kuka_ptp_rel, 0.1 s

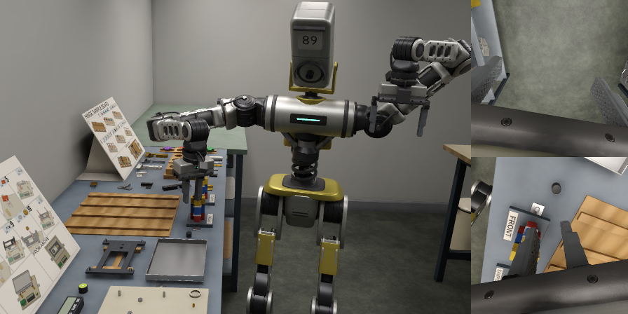R joints 64 64 -58 113 -97 107 -2, 386 -309 111, -7 -7 -100, 73 -68 0, 28. L joints -9 136 39 110 -39 92 -139, 326 238 351, 0 0 -100, 0 100 0, 110. Torso joints 427. Base. Camera 1494 40 595, -94 -19 -29, -21 98 4

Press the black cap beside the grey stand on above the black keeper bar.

R: PTP_REL {A1 -1.12, A2 -1.76, A3 -0.53, A4 -3.32, A5 -0.80, A6 -0.47, A7 7.00}
